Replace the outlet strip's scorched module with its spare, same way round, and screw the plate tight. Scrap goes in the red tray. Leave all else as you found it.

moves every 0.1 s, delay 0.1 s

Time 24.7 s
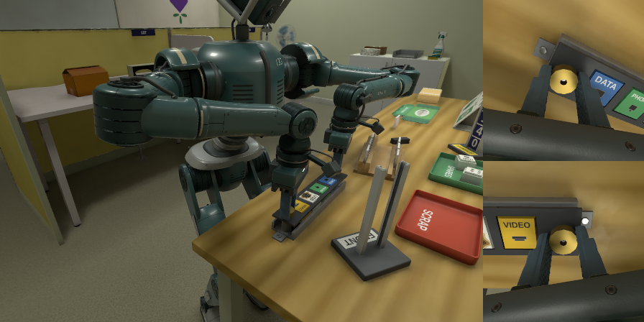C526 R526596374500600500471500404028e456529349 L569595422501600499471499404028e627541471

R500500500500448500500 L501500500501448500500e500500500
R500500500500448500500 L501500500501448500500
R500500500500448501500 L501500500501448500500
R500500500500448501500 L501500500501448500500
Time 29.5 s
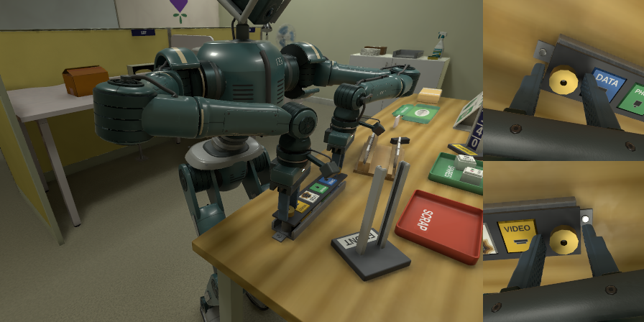C526 R526596374500600500430500429042e456529349 L569595422501600499430500428042e627540470

R500500500500554500500 L500500500499554500500
R500500500500553500500 L500500500500554500500
R500500500500553500500 L500500500500553500500
R500500500500548500500e500498500 L500500500500547500500
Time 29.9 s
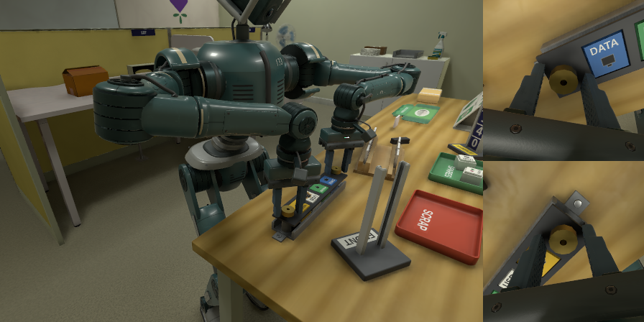C526 R526596374500600500400500502042e456529349 L569595422501600499400501500042e627539470

R500500500500537500500 L500500500500537500500
R500500500500523500460 L500500500500524500460
R500500500500510500460 L500500500500510500460
R500500500500502500460 L500500500500502500461
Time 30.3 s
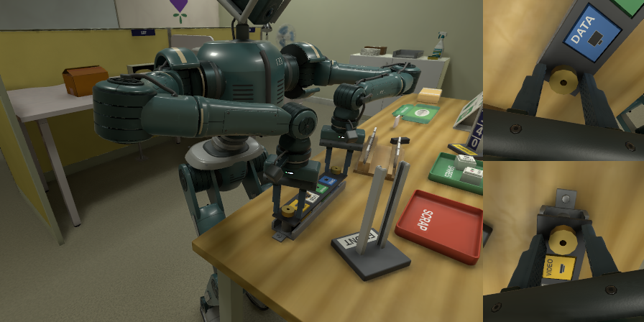C526 R526596374500600501408499539032e457528349 L569595422501600499407502538030e627538470

R500500500500500500500
hold
hold
R500500500500491500500 L500500500500491500500
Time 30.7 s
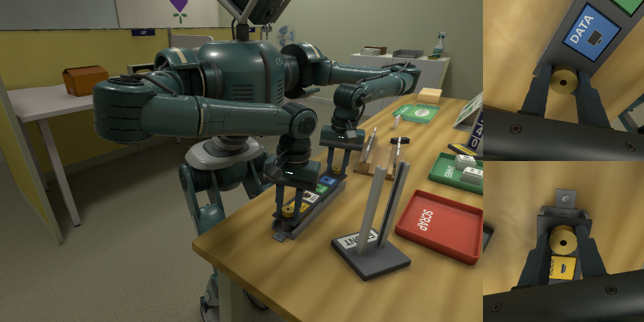C526 R526596374500600500408500539028e456528349 L569595422501600499407502538028e627538470

R500500500500476500500 L500500500500476500500
R500500500500462500500 L500500500500462500500e500499500
R500500500500454500500 L500500500500454500500
R500500500500450500500e500499500 L500500500500450500500
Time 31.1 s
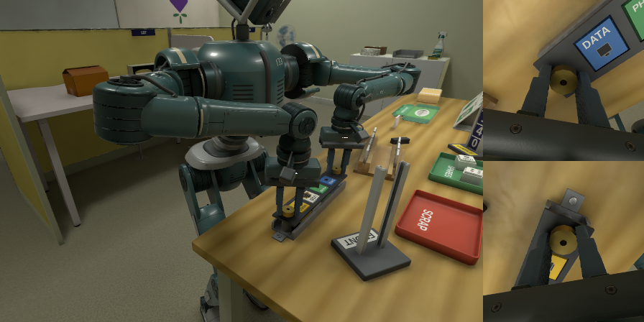C526 R526596374500600500401500489028e456529349 L569595422501600499401501488028e627539470

R500500500500448500500 L500500500500448500500
R500500500500448500500 L500500500500448500500
R500500500500448500500 L500500500500449500500
R500500500500448500500e500498500 L500500500500449500500
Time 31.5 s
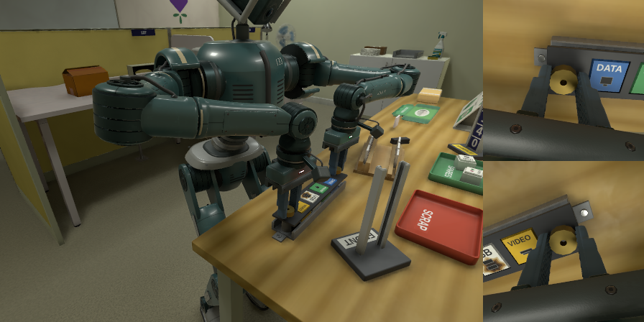C526 R526596374500600500437500422028e456529349 L569595422501600499437500422028e627540471

R500500500500449500500 L500500500500448500500
R500500500500449501500 L500500500500448500500e501499501
R500500500500448501500 L500500500500448500500
R500500500500448500500 L500500500500448500500
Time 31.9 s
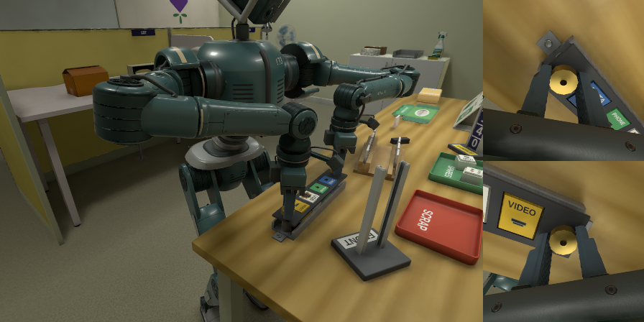C526 R526596374499600500509500400028e457529349 L569595422501600499510499401028e627540471

R500500500500448500500 L500500500500449500500
R500500500500448500500 L500500500500449500500
R500500500500449500500e502498501 L500500500500448500500
R500500500500449500500 L501500500500448500500e500499500
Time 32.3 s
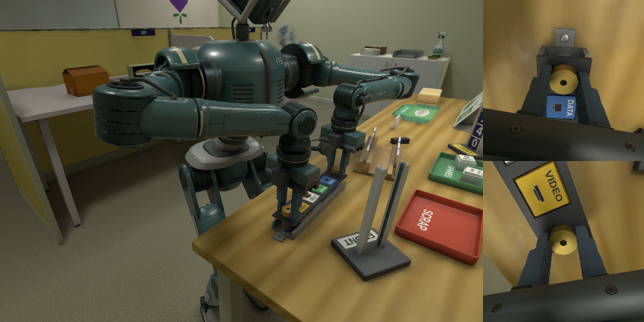C526 R526596374500600500576500435028e456529349 L569595422502600499577498436028e627542471

R500500500500448500500 L501500500500448500500
R500500500500448500500 L500500500500448500500
R500500500500448501500 L500500500500449500500
R500500501500448501500 L500500500500449500500
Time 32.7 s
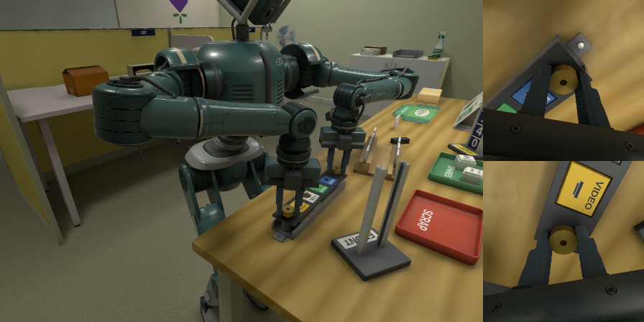C526 R526596374500600500600500507028e456529349 L569595422502600499600498508028e627543471

R500500501500449500500 L501500500500448500500
R500500501500449500500 L501499500500448500500e500499500
R500499500500448501500e501497500 L500499500500448500500
R500499500500448501500 L500499500500448500500
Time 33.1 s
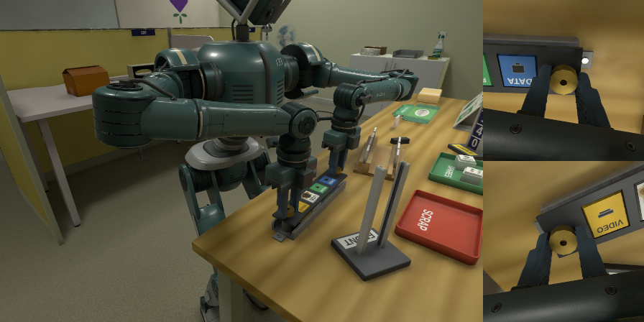C526 R526595374500600500566500575028e456530349 L569595422502600499565500576028e627543471

R500498500500448500500 L500498500500448500500
R500498500500451500500 L500498500500452500500
R500497500500457501500 L500497500500457500500
R500497500500469501500 L500497500500468500500
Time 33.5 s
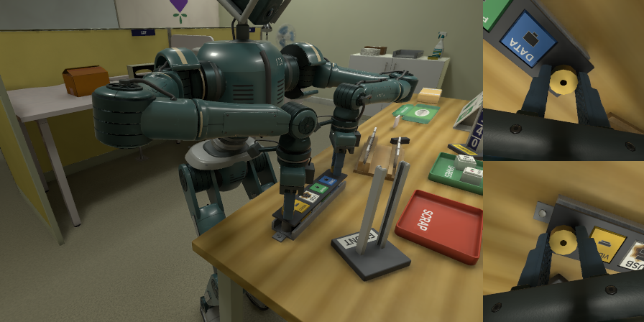C526 R526595374500600500501500600028e456530349 L569595422502600499500501600028e627545471

R500497500500485500500 L500497500500485500500
hold
hold
R500497500500500500514 L500497500500500500514
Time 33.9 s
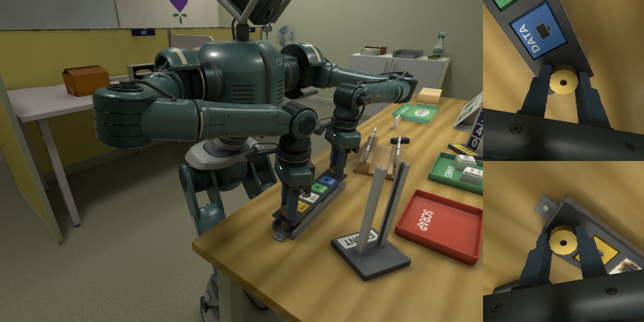C526 R526595374500600501487499599028e456530349 L569595422502600499486501599028e626545471

hold
hold
hold
hold
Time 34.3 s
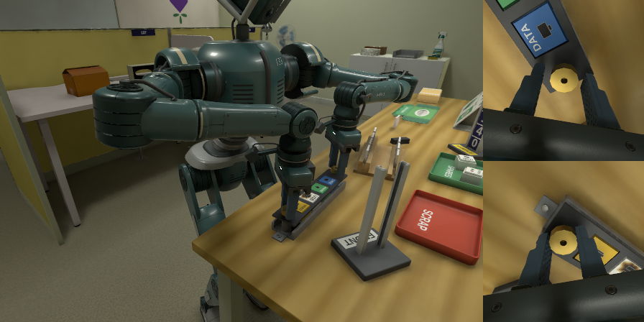C526 R526595374500600501487499599028e456530349 L569594422502600499486501599042e627545471

hold
hold
hold
R499501500500502500500 L500500500500502500500
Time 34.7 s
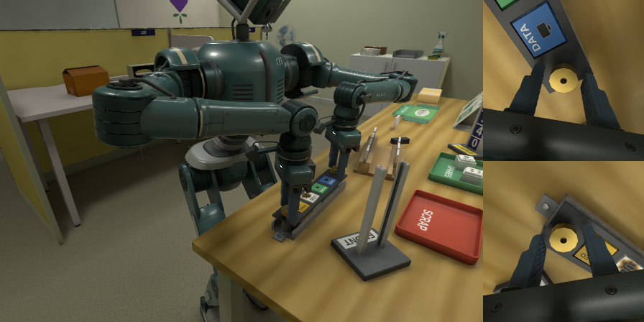C526 R526595374500600500487500599042e456530349 L569594422502600499486501599042e627545471

R499501501500511500500e502497501 L500500500500511500500
R500501501500523500500 L500500500500523500500
R500500500500537500500 L501500500500537500500e501496501
R500500500500548500500 L500500500500548500500
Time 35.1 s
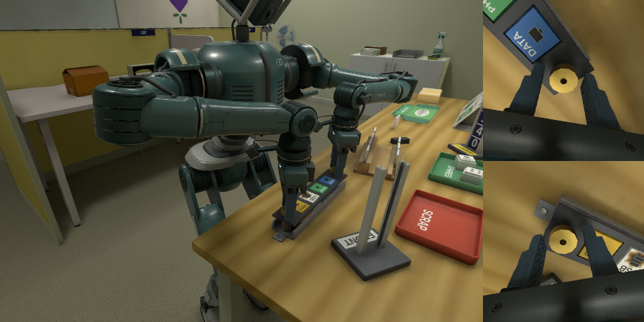C526 R526595374500600500520500598042e456529349 L569594422502600499520501598042e627544471

R500500500500553500500 L500500500500553500500
R500500500500554500500 L500500500500554500500
R500500500500553500500e501498500 L500500500500553500500e501495500
R500500500500553500500 L500500500500553500500
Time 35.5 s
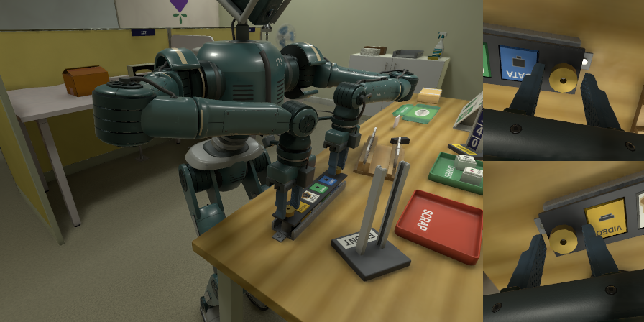C526 R526595374499600500584500554042e456529349 L569594422502600499584499555042e627543471

R500500500500554500500 L500500500500554500500
R500501500500554500500 L500501500500554500500
R500501500500554500500e500499500 L500501500500553500500
R500500500499553500500 L500500500500553500500
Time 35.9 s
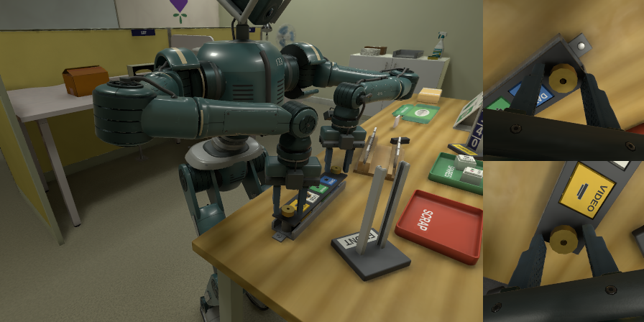C526 R526595374499600501597501476042e456529349 L569595422502600499597498477042e627542471

R500500500499553500500 L500500500500554500500e500494499
R500500500500554500500 L500500500500554500500
R500500500500554500500e500497500 L500500500500553500500
R500500500500553500500 L500500500500553500500
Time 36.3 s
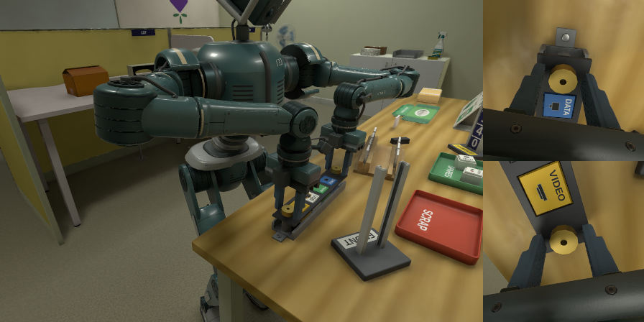C526 R526595374499600500550501413042e457529349 L569595422501600499551498414042e627541471

R500500500500553500500 L500500500500554500500
R500500500500554500500 L500500500500554500500
R500500500499554500500 L500500500500553500500
R500500500499554500500e500497500 L500500500500553500500
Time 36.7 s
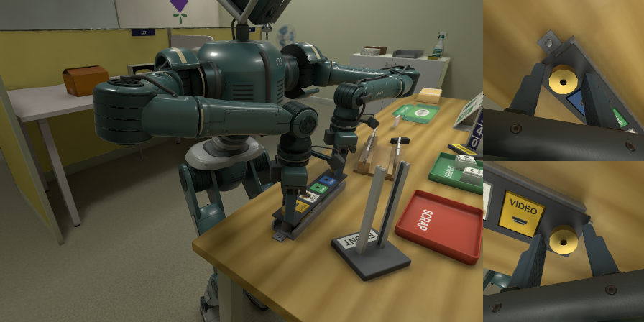C526 R526595374499600500472500404042e457529349 L569595422501600499474499404042e627540471

R500501500500553500500 L500500500500554500500
R500500500500553500500 L500500500500554500500e501495500
R500500500500554500500 L500500500500553500500
R500500500499554500500e500497500 L500500500500553501500
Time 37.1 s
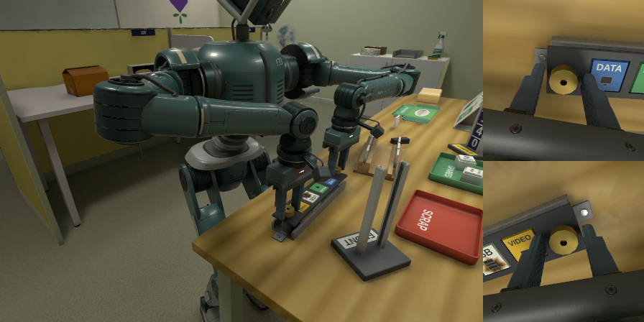C526 R526595374499600501411500453042e457529349 L569595422501600499412501452042e627539470

R500500500499553500500 L500500500499554501500
R500500500500551500500 L500501500499552500500
R500501500500543500500 L500501500500542500500
R500500500500531500460e500497500 L500500500500531500460
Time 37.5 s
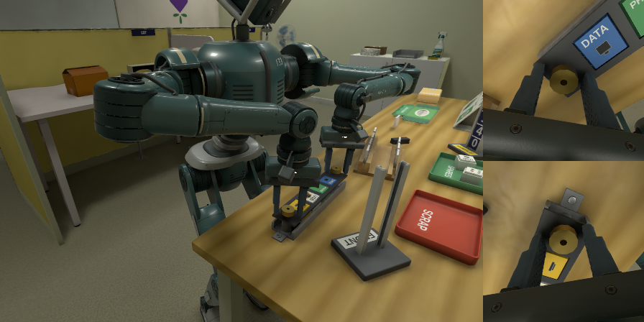C526 R526596374499600500403499525042e457528349 L569595422501600499403501523042e627539471

R500500500500516500460 L500500500500517500460
R500500500500505500460 L500500500500505500463
L500500500
hold
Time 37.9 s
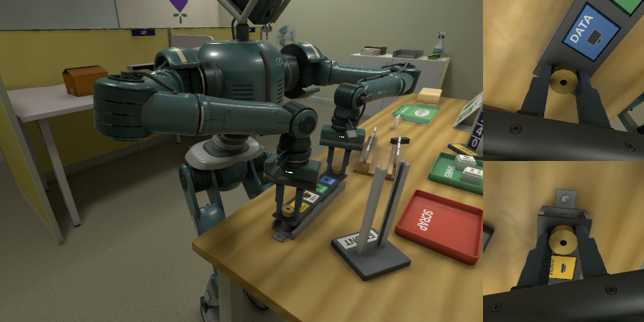C526 R526595374499600500408499539028e457527349 L569595422501600499407501538028e627539471

hold
R500500500500497500500 L500500500500497500500
R500500500500484500500 L500500500500484500500
R500500500500469500500 L500500500500469500500
R500500500500457500500 L500500500500457500500e500498500
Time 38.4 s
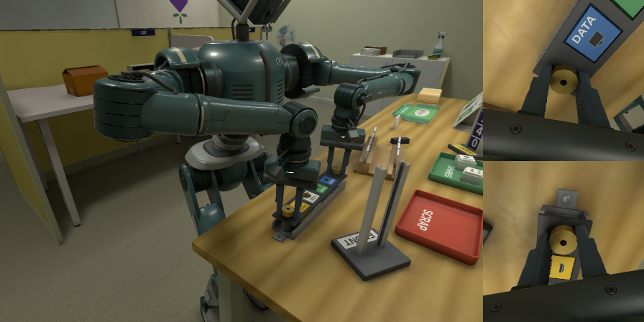C526 R526595374499600500403499523028e457528349 L569595422501600499402501522028e627539471

R500500500500451500500 L500500500500451500500
R500500500500449500500 L500500500500449500500
R500500500500449500500e500500500 L500500500500449500500
R500500500501448500500 L500500500501448500500
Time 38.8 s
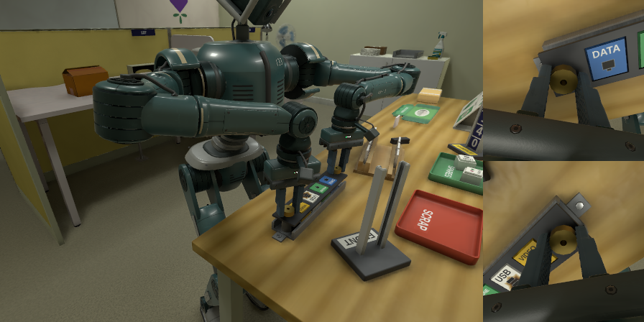C526 R526595374500600500412500453028e456528349 L569595422501600499413500452028e627539471

R500500500500448501500 L500500500501448500500
R500500500500449500500e500500500 L500500500500448500500
R500500500500449500500 L500500500500448500500
R500500500500448501500 L500500500501449500500
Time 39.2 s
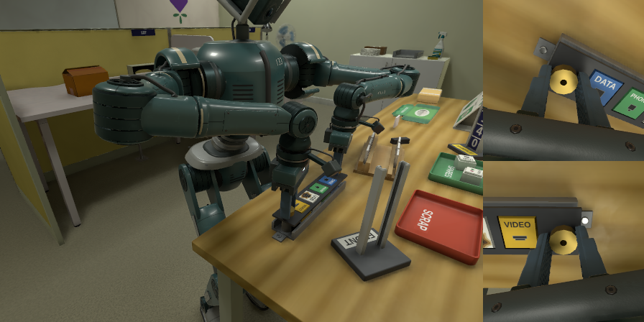C526 R526595374500600500470500405028e456528349 L569595422501600498472499404028e627541471

R500500500500448501500 L500500500501449500500e501500500
R500500500500448500500 L500500500500448500500
R500500500500448500500e502498501 L500500500500448500500
R500500500500448501500 L500500500501448500500
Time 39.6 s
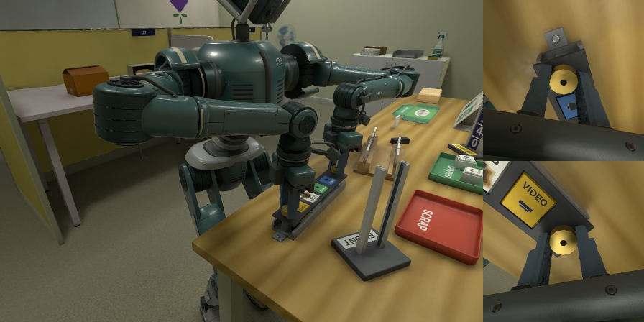C526 R526595374500600500546500411028e457529349 L569595422502600498547498412028e627541471

R500500500500449500500 L501500500501448500500
R500500500500449500500 L500500500500449500500
R500500500500448501500 L500500500500449500500e501500501
R500500500500448501500 L500500500500448500500
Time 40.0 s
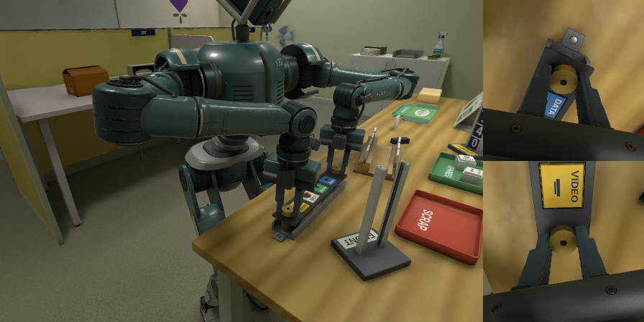C526 R526595374500600500595500468028e456529349 L569595422502600499595498470028e627542470

R500500500500448501500 L500500500500448500500
R500500500500448501500e501498500 L500500500500448501500
R500500500500449501500 L500500500500448500500
R500500500500449501500 L500500500500449500500
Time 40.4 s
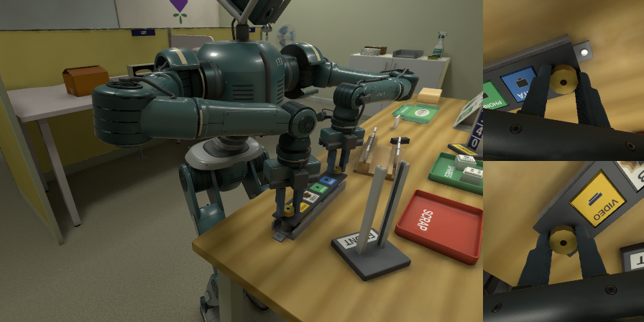C526 R526595374500600500590500544028e456529349 L569595422502600499589499546028e627544470

R500499500500448501500 L500499500500449500500e501500501
R500499500500448501500 L500499500500448500500
R500498500500449501500 L500498500500449500500
R500498500500454500500e500498500 L500498500500454500500
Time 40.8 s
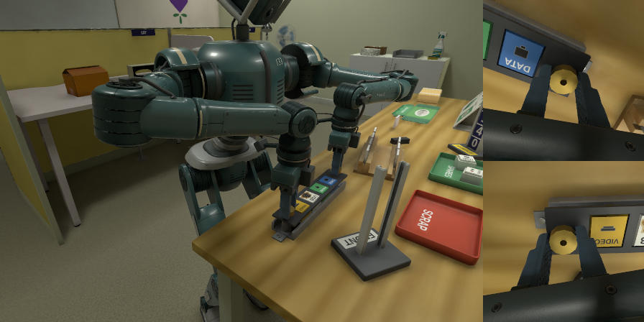C526 R526595374500600501533500594028e456530349 L569595422502600499532500595028e627545471

R500498500500461500500 L500497500500461500500
R500498500500477500500 L500497500500477500500
R500498500500492500500 L500497500500492500500
hold
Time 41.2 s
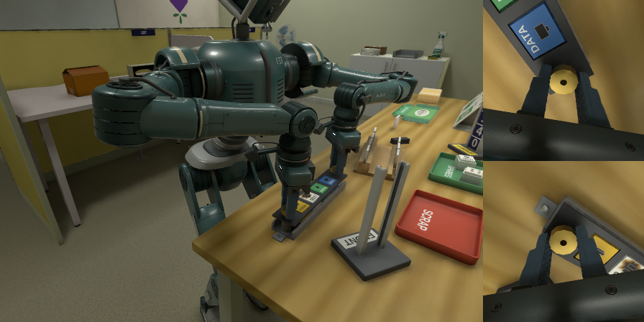C526 R526595374500600501488499599028e456530349 L569595422501600499487501599028e626545471

hold
R500498500500500500514 L500497500500500500514
hold
L500499501
